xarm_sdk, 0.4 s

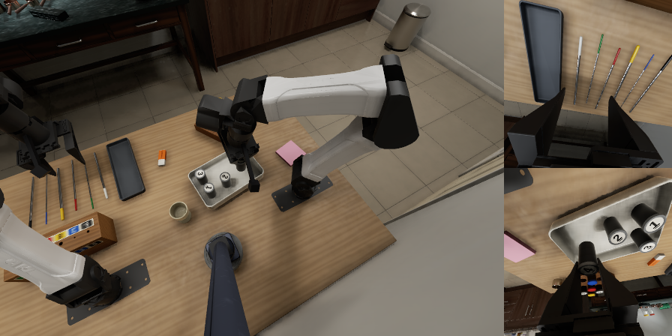R 196 -151 98, 36 0 -93, 4 100 1, 32. L 397 293 110, 5 -1 -100, 0 100 -1, 75. Camera -102 -31 627, 43 -23 -87, -47 -88 0
right.set_servo_cartesian([195.6, -151.1, 97.8, 179.4, 21.1, 177.6])
right.set_gripper_position(358)
left.set_servo_cartesian([397.1, 293.2, 110.1, -179.4, 2.7, -179.9])
left.set_gripper_position(850)

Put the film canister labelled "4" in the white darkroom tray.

right.set_servo_cartesian([195.3, -149.2, 51.7, 179.1, 21.4, 177.5])
right.set_gripper_position(329)
left.set_servo_cartesian([397.1, 293.0, 110.1, -179.4, 2.7, -179.9])
